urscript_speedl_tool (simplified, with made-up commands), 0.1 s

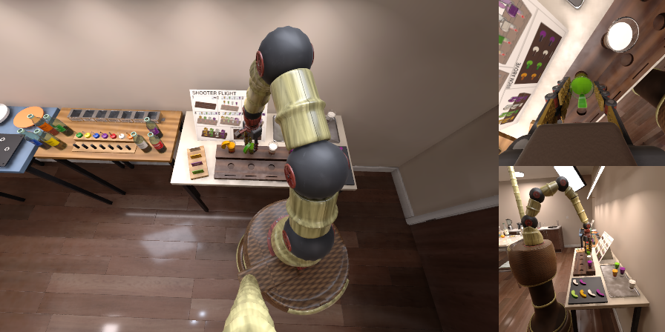R 14 897 558, 0 100 0, 59 0 -81, 48. Camera 1023, 0 90 44, 100 0 0

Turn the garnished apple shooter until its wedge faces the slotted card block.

speedl(in_tool([-0.001, -0.004, 0.001, 0.00, 0.00, 1.26]), a=5)
rq_move(181)
